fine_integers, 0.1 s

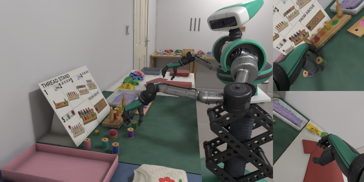R 451 -293 113, 27 -1 -96, 96 -5 27, 47, tips 14 16 124, 21 78 125, 4 78 125, -13 78 122, -28 80 110. L 555 374 36, 0 0 -100, -99 17 0, 41, tips 15 -19 124, 23 -75 125, 6 -75 125, -10 -40 66, -22 -39 60. Base. Camera 331 1307 496, 21 -93 -30, -97 -22 1
45080,-29261,11265,21274,20204,2811,4692,1439,1581,12427,2084,7760,12514,418,7786,12508,-1252,7814,12188,-2785,7963,10963,55538,37377,3583,-20199,24031,-4,4127,1491,-1865,12436,2342,-7480,12512,595,-7506,12498,-996,-4044,6576,-2175,-3924,5988,0,0,0

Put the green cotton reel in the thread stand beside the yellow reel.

45085,-29259,11260,21275,20204,2810,4696,1452,1560,12428,2081,7775,12515,421,7790,12505,-1249,7875,12191,-2777,7940,10961,55541,37375,3590,-20199,24030,-5,3306,1492,-2371,12438,2342,-7080,12512,595,-7106,12498,-962,-4003,6492,-2159,-3927,6012,-2,4,0
